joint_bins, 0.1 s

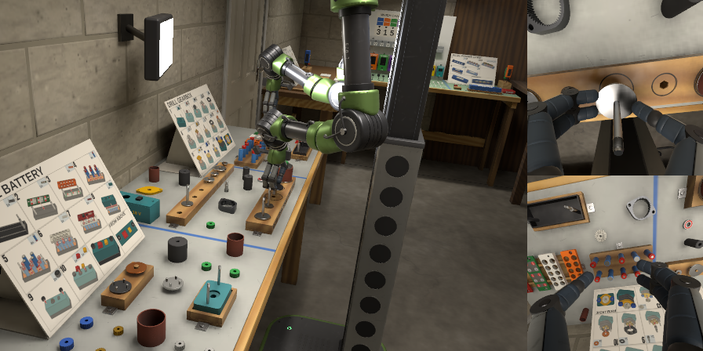R joints 24 -9 119 -37 -92 -119, 364 -420 209, 0 0 -100, 5 100 0, 60, tips 0 -39 145, 12 38 147, -12 38 147. L joints -40 -23 106 38 -67 108, 239 8 67, 0 0 -100, -20 -98 0, 41, tips 0 30 129, 12 -28 131, -12 -28 131. Torso joints 836. Base. Camera -20 1389 648, 20 -91 -36, -97 -24 8

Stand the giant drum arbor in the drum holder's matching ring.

128 128 128 128 128 128 122 128 128 128 128 128 128 128 128 128 128 128 128 128 128 128 52 128 128 128 128 128 128 128 128 128 128 128 128 128
